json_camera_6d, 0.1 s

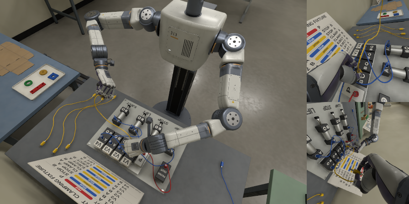R -253 -19 781, -44 88 18, 83 47 -29, 3, tips 17 34 106, 19 58 107, 6 45 62, -10 43 55, -22 42 50. L -105 214 810, -9 25 96, 98 -13 13, 1, tips 14 -35 124, 16 -57 126, 7 -45 63, -10 -43 56, -22 -42 51. Base. Camera 897, 3 -57 -82
{"right": {"position": [-0.253, -0.019, 0.781], "rotation": [0.341, -0.024, 0.940, 0.832, 0.473, -0.290], "gripper": 0.003, "thumb": [0.017, 0.034, 0.106], "index": [0.019, 0.058, 0.107], "middle": [0.006, 0.045, 0.062], "ring": [-0.010, 0.043, 0.055], "little": [-0.022, 0.042, 0.050]}, "left": {"position": [-0.105, 0.214, 0.810], "rotation": [-0.156, -0.959, 0.238, 0.983, -0.128, 0.129], "gripper": 0.001, "thumb": [0.014, -0.035, 0.124], "index": [0.016, -0.057, 0.126], "middle": [0.007, -0.045, 0.063], "ring": [-0.010, -0.043, 0.056], "little": [-0.022, -0.042, 0.051]}, "base": [0.000, 0.000, 0.000]}

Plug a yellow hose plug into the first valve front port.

{"right": {"position": [-0.253, -0.019, 0.781], "rotation": [0.341, -0.025, 0.940, 0.832, 0.473, -0.289], "gripper": 0.000, "thumb": [0.017, 0.040, 0.103], "index": [0.020, 0.051, 0.103], "middle": [0.006, 0.045, 0.063], "ring": [-0.010, 0.043, 0.055], "little": [-0.022, 0.043, 0.050]}, "left": {"position": [-0.104, 0.217, 0.813], "rotation": [-0.153, -0.959, 0.239, 0.983, -0.123, 0.136], "gripper": 0.000, "thumb": [0.019, -0.064, 0.110], "index": [0.022, -0.027, 0.110], "middle": [0.006, -0.045, 0.063], "ring": [-0.011, -0.042, 0.056], "little": [-0.021, -0.041, 0.051]}, "base": [0.000, 0.000, 0.000]}
